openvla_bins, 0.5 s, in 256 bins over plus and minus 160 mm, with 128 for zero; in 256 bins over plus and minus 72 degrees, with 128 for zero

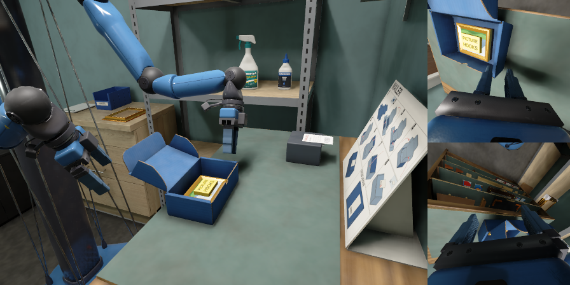R -275 78 647, 38 67 63, -26 -58 77, 94. L 50 23 808, -7 100 -3, 38 6 92, 30. Base. Camera 1320, -5 -92 -39

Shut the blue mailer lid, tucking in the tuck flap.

109 111 171 82 90 109 255 128 128 128 128 128 128 80 128 128 128
